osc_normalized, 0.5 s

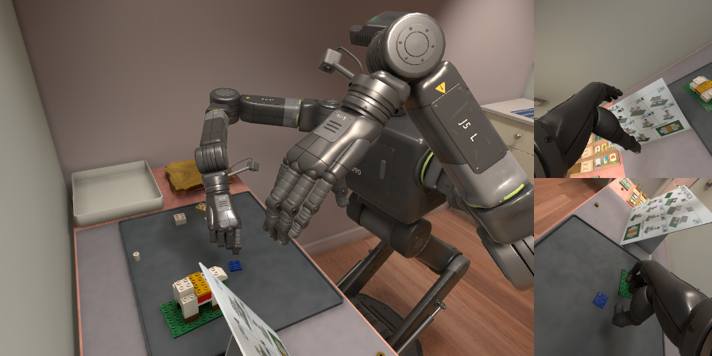R 478 -70 85, 1 0 -100, 21 98 0, 28, tips 16 17 110, 16 77 108, 6 43 74, -10 40 66, -21 39 60. L 524 258 397, 0 0 -100, -100 0 0, 96, tips 15 12 123, 21 -106 124, 4 -106 125, -13 -107 122, -28 -104 102. Base. Camera 782 545 656, -48 -73 -48, -84 54 2

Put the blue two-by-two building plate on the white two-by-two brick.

[-0.058, -0.033, -0.303, -0.011, 0.006, -0.087, 0.38, 0.000, -0.012, -0.039, 0.000, 0.027, 0.005, 0.000, 0.000, 0.002, 0.000, 0.004, 0.011, -0.001, 0.000, 0.007, 0.000, 0.000, 0.000, 0.000, 0.000, 0.000, -1.00, 0.000, 0.000, 0.000, 0.000, 0.000, 0.000, 0.000, 0.000, 0.000, 0.000, 0.000, 0.000, 0.000, 0.000, 0.000, 0.000, 0.000, 0.000]
